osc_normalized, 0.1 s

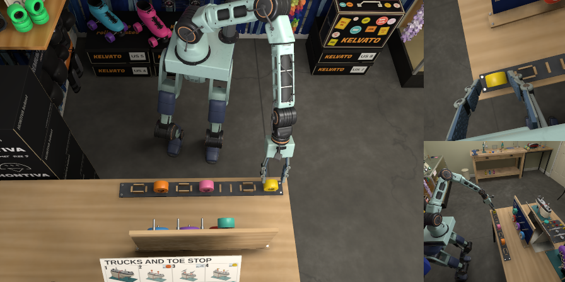R 486 401 99, 41 8 -91, 20 -98 0, 62. Base. Camera 1047 203 1400, -46 -4 -89, -17 99 4

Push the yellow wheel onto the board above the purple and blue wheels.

[0.007, 0.000, -0.044, 0.000, 0.000, 0.000, 0.10, 0.000, 0.000, 0.000]
